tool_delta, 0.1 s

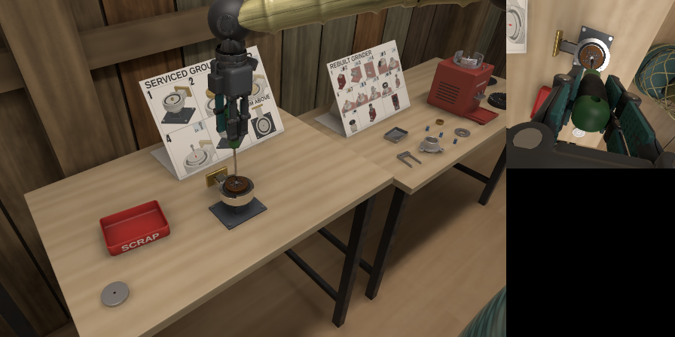R -56 441 719, -4 100 -3, 62 0 -79, 30. Camera 704, -1 62 79, 100 2 0

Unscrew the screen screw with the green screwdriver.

R501500507501500500491
